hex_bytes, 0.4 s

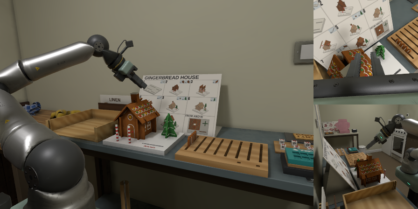R -62 63 815, 64 67 37, 49 1 -87, 20. Base. Camera 299, -1 18 98, 100 4 0

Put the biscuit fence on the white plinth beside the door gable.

9BBB0FA97A2D853606D08800800800
